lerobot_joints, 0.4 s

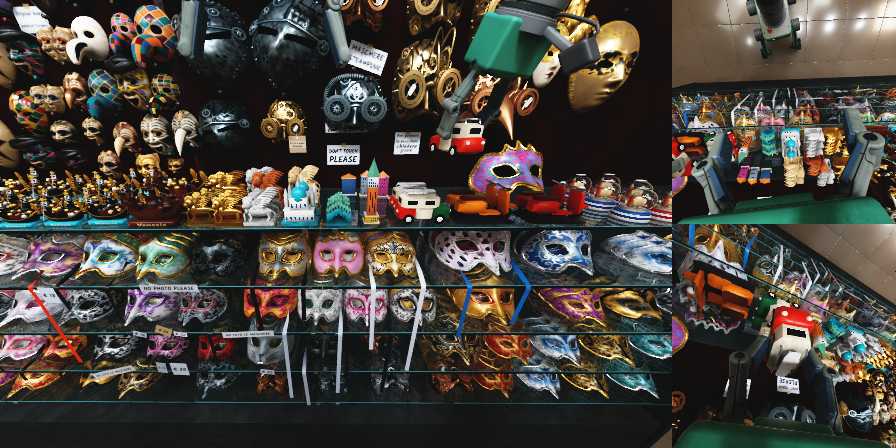R joints 162 38 49 93 -48 -79 36, 485 -289 1308, 39 12 -91, -8 99 10, 39. L joints 157 -6 54 52 -16 -108 47, 402 -15 1374, 0 1 -100, 0 100 1, 116. Torso joints 286. Base. Camera 136 -32 1324, 90 -15 -41, -17 -99 -1
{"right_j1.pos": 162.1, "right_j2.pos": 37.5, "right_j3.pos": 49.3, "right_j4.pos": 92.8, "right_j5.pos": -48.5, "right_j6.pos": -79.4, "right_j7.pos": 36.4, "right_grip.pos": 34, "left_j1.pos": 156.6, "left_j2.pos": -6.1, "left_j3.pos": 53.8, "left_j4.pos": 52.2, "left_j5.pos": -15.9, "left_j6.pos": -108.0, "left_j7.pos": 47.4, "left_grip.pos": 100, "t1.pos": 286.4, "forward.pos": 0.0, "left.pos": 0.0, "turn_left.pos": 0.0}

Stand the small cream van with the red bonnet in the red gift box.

{"right_j1.pos": 162.0, "right_j2.pos": 39.0, "right_j3.pos": 48.7, "right_j4.pos": 92.8, "right_j5.pos": -49.0, "right_j6.pos": -79.4, "right_j7.pos": 35.4, "right_grip.pos": 24, "left_j1.pos": 155.4, "left_j2.pos": -8.6, "left_j3.pos": 53.8, "left_j4.pos": 48.7, "left_j5.pos": -15.8, "left_j6.pos": -109.2, "left_j7.pos": 47.6, "left_grip.pos": 100, "t1.pos": 286.4, "forward.pos": -74.0, "left.pos": 60.7, "turn_left.pos": 8.1}
